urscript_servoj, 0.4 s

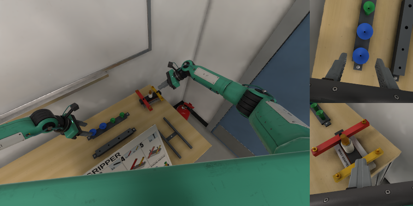R joints 55 25 -68 55 -67 62 -85, 701 -99 83, -3 76 -64, 100 4 1, 0. L joints 40 72 -74 117 -114 46 -12, 456 305 86, 21 -35 -91, -85 -53 0, 56. Torso joints 803. Base. Camera 128 -6 743, 57 -6 -82, -10 -99 0
servoj([0.9575, 0.4441, -1.1910, 0.9591, -1.1705, 1.0828, -1.4888]) # right
rq_move(255) # right
servoj([0.7054, 1.2482, -1.2920, 2.0468, -1.9828, 0.8012, -0.2062]) # left
rq_move(126) # left
set_torso([0.803])
set_base([0.000, 0.000, 0.0000])

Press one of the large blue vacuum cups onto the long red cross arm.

servoj([0.9465, 0.4318, -1.1888, 0.9314, -1.1692, 1.0784, -1.5104]) # right
servoj([0.6938, 1.2259, -1.2971, 2.0262, -2.0026, 0.7922, -0.2007]) # left
set_base([0.000, 0.000, -0.0005])
